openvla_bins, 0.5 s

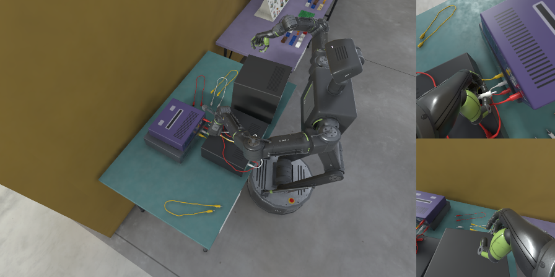R 279 -502 1433, -26 75 61, -77 -55 34, 11, tips 17 29 106, 17 66 108, 6 44 74, -10 40 66, -21 39 59. L 26 -67 1503, 1 -10 100, 41 -91 -9, 1, tips 16 -35 106, 20 -56 109, 7 -46 62, -10 -44 55, -22 -42 50. Base. Camera 1391, 0 -51 -86

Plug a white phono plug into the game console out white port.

128 128 128 128 128 128 29 128 128 128 128 128 128 128 128 128 128 128 128 128 128 128 106 118 140 119 135 113 0 128 128 128 128 128 128 128 128 128 128 128 128 128 128 128 128 128 128
